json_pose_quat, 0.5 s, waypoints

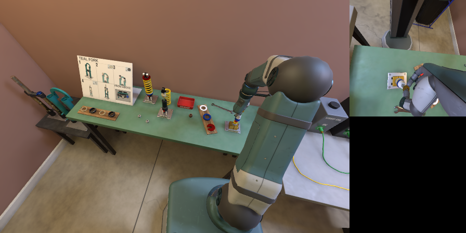R 540 -189 172, 37 -48 -79, -48 64 -61, 3, tips 17 33 106, 19 59 107, 7 43 68. Base. Camera 14 177 798, 60 3 -80, 4 -100 0
{"arm": {"position": [0.540, -0.189, 0.172], "rotation": [0.104, -0.300, 0.898, -0.304], "gripper": 0.003, "thumb": [0.017, 0.033, 0.106], "index": [0.019, 0.059, 0.107], "middle": [0.007, 0.043, 0.068]}, "base": [0.000, 0.000, 0.000]}

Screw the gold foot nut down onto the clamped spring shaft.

{"arm": {"position": [0.535, -0.194, 0.171], "rotation": [-0.069, 0.214, 0.923, -0.311], "gripper": 0.000, "thumb": [0.019, 0.041, 0.103], "index": [0.019, 0.052, 0.104], "middle": [0.007, 0.044, 0.065]}}
